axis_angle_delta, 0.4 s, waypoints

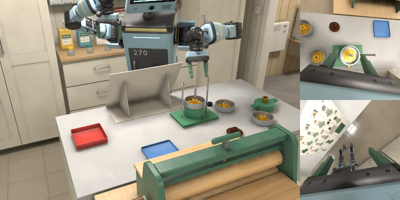R 402 -160 397, 0 0 -100, 0 -100 0, 110. L 544 346 244, 48 17 -86, 36 -93 2, 68. Base. Camera 1927 348 794, -88 -16 -45, -18 98 -2

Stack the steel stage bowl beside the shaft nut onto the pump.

right position: 0.0 0.0 0.0
left position: -4.2 5.7 3.8; rotation: 0.02 0.03 1.00 12.1
base: 0.0 0.0 0.0
